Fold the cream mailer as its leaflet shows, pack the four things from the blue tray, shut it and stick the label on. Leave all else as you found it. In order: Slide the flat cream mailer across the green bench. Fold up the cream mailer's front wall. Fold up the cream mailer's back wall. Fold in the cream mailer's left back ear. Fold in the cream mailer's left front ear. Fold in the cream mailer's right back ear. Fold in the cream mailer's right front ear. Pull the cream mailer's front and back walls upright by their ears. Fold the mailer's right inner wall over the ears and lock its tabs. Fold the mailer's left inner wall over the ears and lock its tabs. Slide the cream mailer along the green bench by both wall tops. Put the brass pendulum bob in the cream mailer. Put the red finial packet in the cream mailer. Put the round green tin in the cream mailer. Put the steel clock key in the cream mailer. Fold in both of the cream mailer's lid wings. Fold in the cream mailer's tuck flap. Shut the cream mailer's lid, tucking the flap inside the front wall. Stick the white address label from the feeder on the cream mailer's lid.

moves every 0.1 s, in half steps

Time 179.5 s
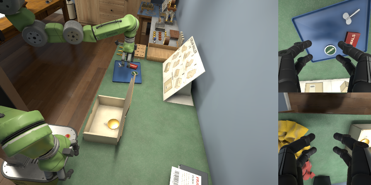C544 R455636298508599514505486599040t519472647i518528647m482528647r482472647e383597320 L499642466500600498525501597057t518537646i518463646m482463646r482537646e425591447

L538522610502506498500
L531542590502506498500
L520542562504504499500
L508520528
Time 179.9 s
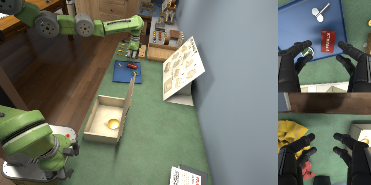C544 R455636298508599514505486599040t519472647i518528647m482528647r482472647e383597320 L506650486499600499529502596057t518537646i518463646m482463646r482537646e434585458

hold
hold
hold
L498498500
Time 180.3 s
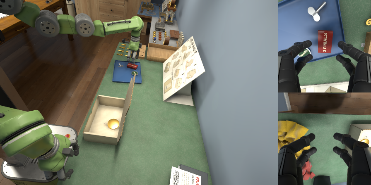C544 R455636298508599514505486599040t519472647i518528647m482528647r482472647e383597321 L506650487500600500529500596057t518537646i518463646m482463646r482537646e434586458

hold
L500502500
hold
hold
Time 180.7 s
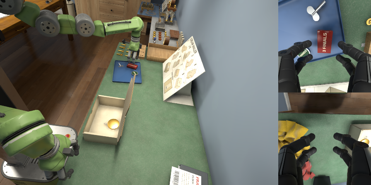C544 R455636298508599514505486599040t519472647i518528647m482528647r482472647e383597320 L506651487500600500529500596057t518537646i518463646m482463646r482537646e434586458

hold
hold
L496524497
L494550497
L494552499
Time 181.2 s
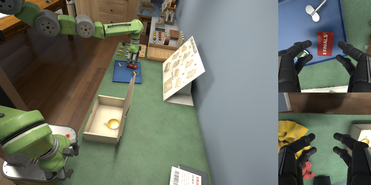C544 R455636298508599514505486599040t519472647i518528647m482528647r482472647e383597320 L506657487500600500529500596057t518537646i518463646m482463646r482537646e434588458

L498538500500500498500
L498532500
L496526497
L496514497
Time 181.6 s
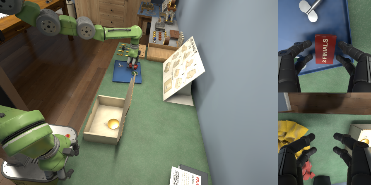C544 R455636298508599514505486599040t519472647i518528647m482528647r482472647e383597320 L506664487500600500529500596057t518537646i518463646m482463646r482537646e435590458

hold
hold
Lt500498500i500502500m500502500r500497500
L496502499t500495500i500505500m500505500r500495500
hold
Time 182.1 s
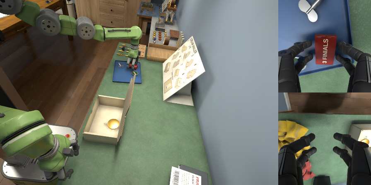C544 R455636298508599514505486599040t519472647i518528647m482528647r482472647e383597320 L506665487500600500529500596054t518535646i518464646m482465646r482535646e435590458

Lt500495500m500504500r500495500
Lt500495500i500504500m500505500r500495500
Lt500495500i500504500r500495500
Lt500495500i500504500m500504500r500495500
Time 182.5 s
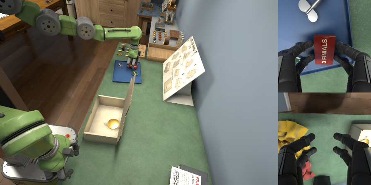C544 R455636298508599514505486599040t519472647i518528647m482528647r482472647e383597320 L506665487501600500529500596045t518529646i518468646m482470646r482530646e435590458

Lt500501500i500504500m500499500r500495500
Li500504500r500499500
Lt500496499m500505499r500496499
Lt500491498i500510498m500512498r500489497
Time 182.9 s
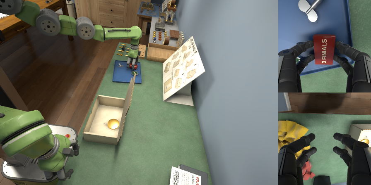C544 R455636298508599514505486599040t519472647i518528647m482528647r482472647e383597320 L506665487501600500529500596043t518528646i518469646m482469646r482528646e435590458

Lt500487497i500516496m500518496r500483495
Li500517496
L496494499
L496484499
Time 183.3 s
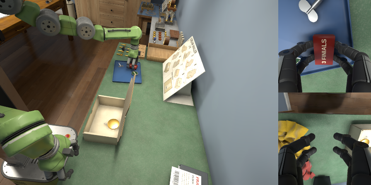C544 R455636298508599514505486599040t519472647i518528647m482528647r482472647e383597320 L506664487500600500529500596039t518526646i518470646m482471646r482527646e434590458

L498470500
L498462500
L494474497
L496488497
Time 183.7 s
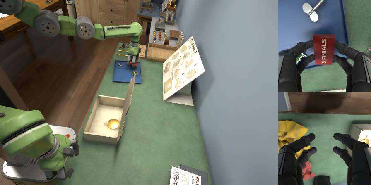C544 R455636298508599514505486599040t519472647i518528647m482528647r482472647e383596321 L506659487501600500529500596039t518526646i518470646m482471646r482527646e434590458

hold
hold
hold
hold
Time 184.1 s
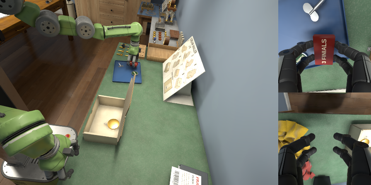C544 R455636298508599514505486599040t519472647i518528647m482528647r482472647e383597320 L506659487500600500529500596039t518526646i518470646m482471646r482527646e434589458

L494496497
hold
hold
L496496499
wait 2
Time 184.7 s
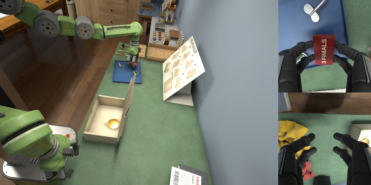C544 R455636298508599514505486599040t519472647i518528647m482528647r482472647e383597320 L506658487500600500529500596039t518526646i518470646m482471646r482527646e434590458

L490460478
L481426454500498500500
L470432424500494500500
L460456400500494502500e462524447
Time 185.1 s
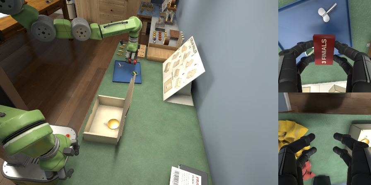C544 R455636298507599514505486599040t519472647i518528647m482528647r482472647e383596321 L502648478501600500527499596039t518526646i518470646m482471646r482527646e428591452

L458470387498494502500
L458474387498492502500
L456476387498492502500
L456478387498494502500
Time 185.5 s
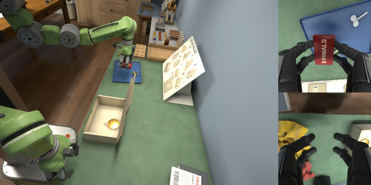C544 R455636298507599514505486599040t519472647i518528647m482528647r482472647e383596320 L493642454502600501522499598039t518526646i518470646m482471646r482527646e418596440

L456484387497494504500
L456488385497492504500
L456494385500492502500
L456498385500492502500
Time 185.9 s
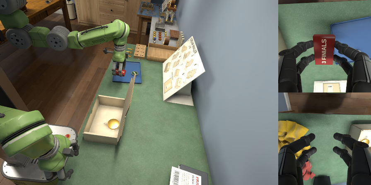C544 R455636298507599514505486599040t519472647i518528647m482528647r482472647e383596320 L484639430502600501516499599039t518526646i518470646m482471646r482527646e408595430

L456500385498490502500
L456500385498490502500
L460502386498492502500
L467504383498494502500e492498462
